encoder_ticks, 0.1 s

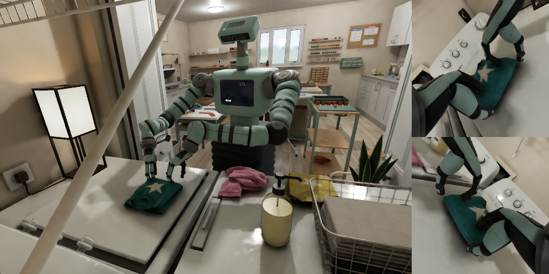R joints 43 32 -30 84 71 -71 19, 572 -123 53, 5 11 -99, 80 59 11, 40, tips 12 13 105, 18 65 105, 3 66 105. L joints 60 21 -59 86 47 -86 91, 544 -22 58, 10 -7 -99, -99 13 -11, 40, tips 12 -13 104, 18 -65 105, 3 -66 106. Torso joints 344. Base. Camera 1013 470 470, -76 -55 -35, -57 82 -6
2534,2407,1701,3005,2851,1241,2263,40,12,13,105,18,65,105,3,66,105,2726,2283,1372,3029,2586,1066,3084,40,12,-13,104,18,-65,105,3,-66,106,344,0,0,2048

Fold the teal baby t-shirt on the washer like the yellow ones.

2518,2418,1708,3039,2842,1248,2270,40,12,13,105,18,65,105,4,66,105,2717,2286,1368,3058,2569,1042,3105,40,13,-13,105,18,-66,106,3,-66,106,344,0,0,2048
